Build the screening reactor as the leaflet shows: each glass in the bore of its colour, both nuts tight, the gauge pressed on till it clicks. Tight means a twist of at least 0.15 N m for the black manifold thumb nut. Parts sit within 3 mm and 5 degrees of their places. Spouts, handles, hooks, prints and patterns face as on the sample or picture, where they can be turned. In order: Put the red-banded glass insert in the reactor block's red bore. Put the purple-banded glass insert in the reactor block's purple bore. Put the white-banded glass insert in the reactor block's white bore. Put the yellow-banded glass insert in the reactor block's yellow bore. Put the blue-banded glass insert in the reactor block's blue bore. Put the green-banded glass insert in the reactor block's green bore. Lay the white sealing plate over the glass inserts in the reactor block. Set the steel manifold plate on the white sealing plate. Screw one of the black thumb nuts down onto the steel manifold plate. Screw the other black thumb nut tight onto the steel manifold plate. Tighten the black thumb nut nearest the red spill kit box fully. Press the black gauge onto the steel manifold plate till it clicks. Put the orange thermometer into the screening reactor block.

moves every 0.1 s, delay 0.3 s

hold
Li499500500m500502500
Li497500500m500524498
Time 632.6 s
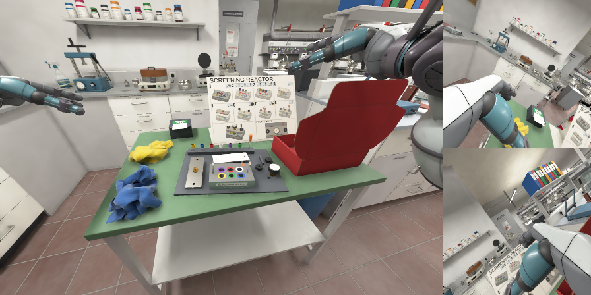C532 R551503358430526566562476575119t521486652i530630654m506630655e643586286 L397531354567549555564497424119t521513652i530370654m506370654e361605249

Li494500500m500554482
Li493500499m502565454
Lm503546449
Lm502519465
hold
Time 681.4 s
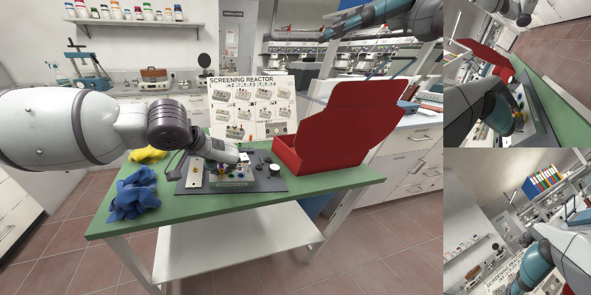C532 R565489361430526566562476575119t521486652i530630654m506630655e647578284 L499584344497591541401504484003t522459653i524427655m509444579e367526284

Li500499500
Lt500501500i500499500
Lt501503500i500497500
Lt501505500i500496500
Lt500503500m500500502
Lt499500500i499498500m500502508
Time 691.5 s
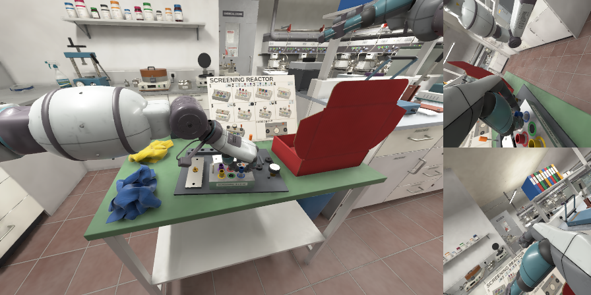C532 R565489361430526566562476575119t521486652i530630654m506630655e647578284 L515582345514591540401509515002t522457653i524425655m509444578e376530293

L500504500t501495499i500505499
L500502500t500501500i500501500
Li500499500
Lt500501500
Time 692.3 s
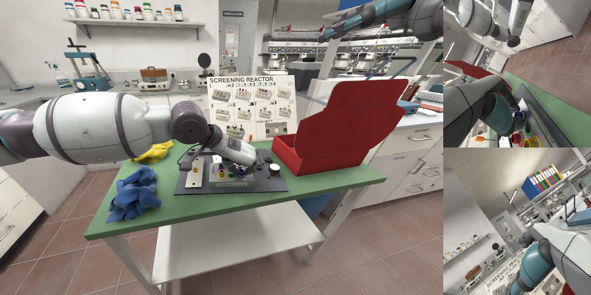C532 R565489361430526566562476575119t521486652i530630654m506630655e647578284 L515585345514591540401509515005t522459653i524423655m509444578e376532293

Lt500502500m500501503
Lt500502500m500500507
Lm500500507
Li499500500m500500506
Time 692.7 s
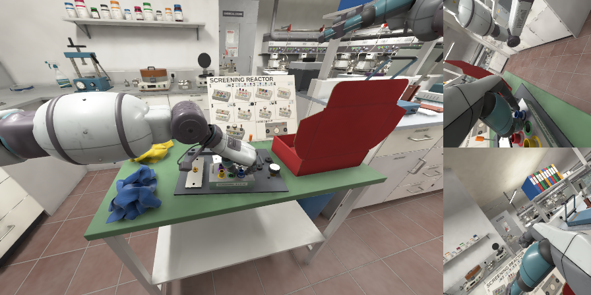C532 R565489361430526566562476575119t521486652i530630654m506630655e647578284 L515585345514591540401508515007t521461653i524421655m509445579e376532293

Lt500501500m500499505
Lm500500503
Lm500500503
L500495500
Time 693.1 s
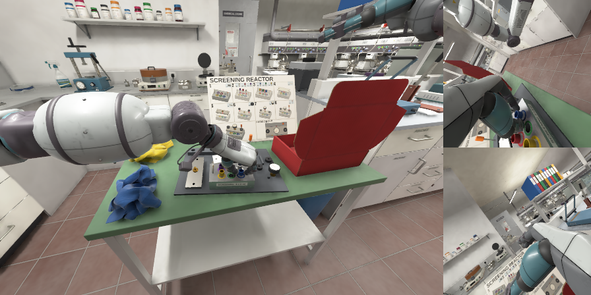C532 R565489361430526566562476575119t521486652i530630654m506630655e647578284 L515585345514591540401508515009t521462653i523421655m509445587e376532293

L500486500m500500502e500491499
L500479500m500500502e499487498
L500477500e499487498
L500478507500502501500t500502500i500498500e504492502
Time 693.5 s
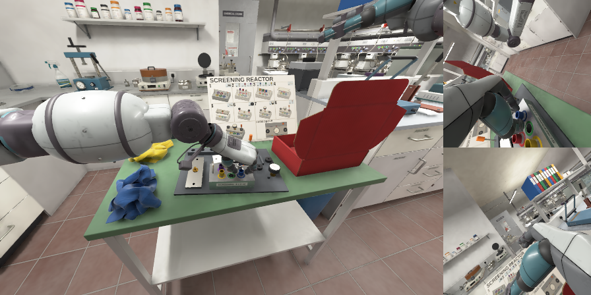C532 R565489361430526566562476575119t521486652i530630654m506630655e647578284 L515583345514590540401509515009t521463653i523421655m509445591e376532293

L502482520498507502500m500500501e513500510
L503487534496511502500e521509517
L504494544496514503500e530516523
L504498549496516503500e537518526
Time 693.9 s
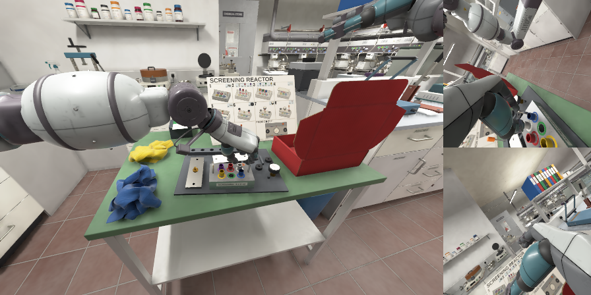C532 R565489361430526566562476575119t521486652i530630654m506630655e648578284 L515574348514591540402508517011t521464653i523420655m509445592e376527293

L505501550495516503500e544514527
L505504550496516504500
L505506550497516504500
L505511547496515504500e561505524
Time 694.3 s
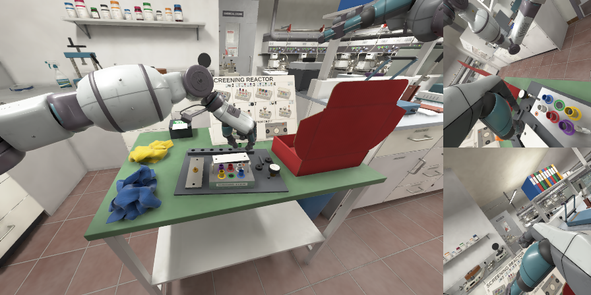C532 R565489361430526566562476575119t521486652i530630654m506630655e648578284 L517571366519594530408506538012t521465653i523419655m509445593e389533302

L504515544496514504500e563501520
L503518535498512504500
L502519522499509504500
L501515511499505503500
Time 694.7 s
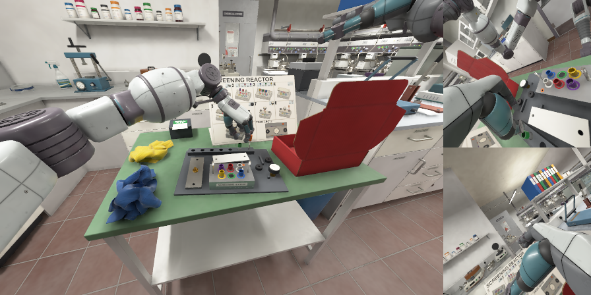C532 R565489361430526566562476575119t521486652i530630654m506630655e648578284 L519575386521596518420507559012t521465653i523419655m509445593e413538313

L500508504500502502500
hold
hold
hold
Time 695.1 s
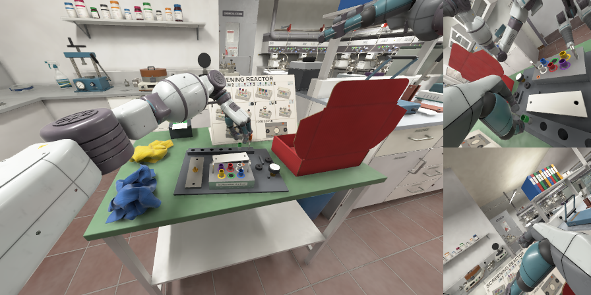C532 R565489361430526566562476575119t521486652i530630654m506630655e647577284 L520581394520597512427507568012t521465653i523419655m509445593e432540318

hold
hold
hold
L500506500
L500511500500500501500
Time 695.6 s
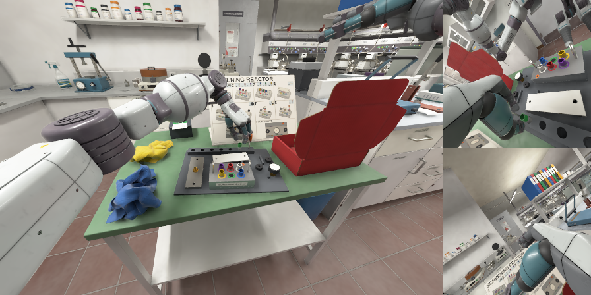C532 R565489361430526566562476575119t521486652i530630654m506630655e647578284 L520581395520597513427506569012t521465653i523419655m509445593e433540318

L501513501
L501511501
L500507500
hold
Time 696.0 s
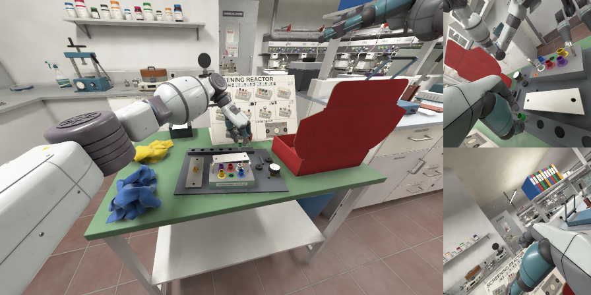C532 R565489361430526566562476575119t521486652i530630654m506630655e648578284 L520585395519597513427505569012t521465653i523419655m509445593e433541318

hold
Lt500498500i500503500
Lt500495500i500506500
hold
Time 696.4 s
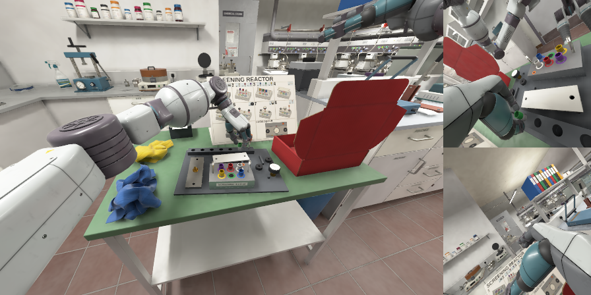C532 R565489361430526566562476575119t521486652i530630654m506630655e648578284 L520587395519597513427505569012t521465653i523419655m509445593e433543318

Lt501495500i501506500
Lt500496500i501506500
Lt501500500i500502500
Lt501496499i501506498m500501499
Lt501491497i502510496m500501496
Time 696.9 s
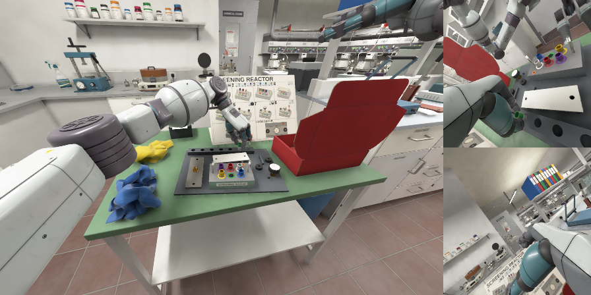C532 R565489361430526566562476575119t521486652i530630654m506630655e648578284 L520587395519597513427505569005t521460653i524425655m509445593e433543318

Lt501488496i502511496
Lm500500496
Lt501488497i502511497m500500496
Lm500500496
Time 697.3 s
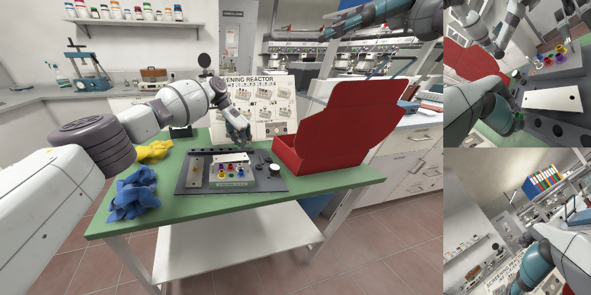C532 R565489361430526566562476575119t521486652i530630654m506630655e647578284 L520587395519597513427505569003t522460653i524427655m509446591e433543318

Lm500500496
L500498500
L500490500i501512496m500500496e501492500
L500481498e499486500
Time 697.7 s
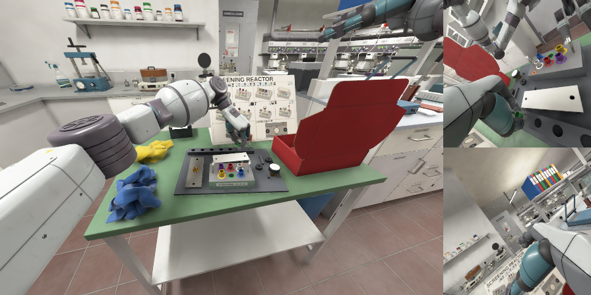C532 R565489361430526566562476575119t521486652i530630654m506630655e647578284 L520587395519597513427505569002t521459653i525427655m509446586e433543318

L498473489m500500497
L494471478m500499498
L490474466
L487481456e452494488
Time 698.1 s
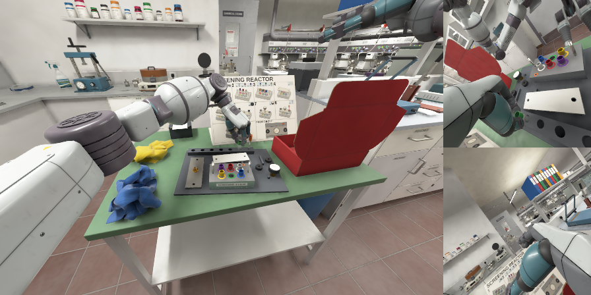C532 R565489361430526566562476575119t521486652i530630654m506630655e647578284 L520583394519597513427505569002t521459653i524427655m509446581e433540318

L486488450e451496486
L486492448e453499484
L487497448499501499500e455502482
L486499449e461503483
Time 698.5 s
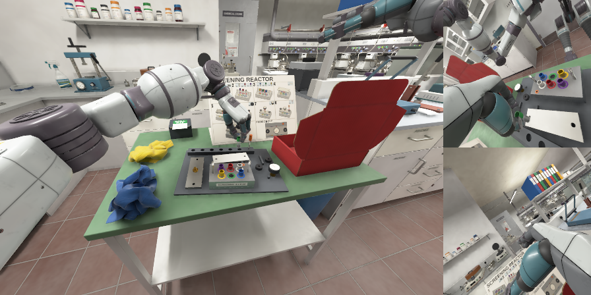C532 R565489361430526566562476575119t521486652i530630654m506630655e647578284 L516572381518597514427504568002t521459653i524427655m509445579e417536314

L487503451e464505482
L488507456e470505484
L492514472
L496518488
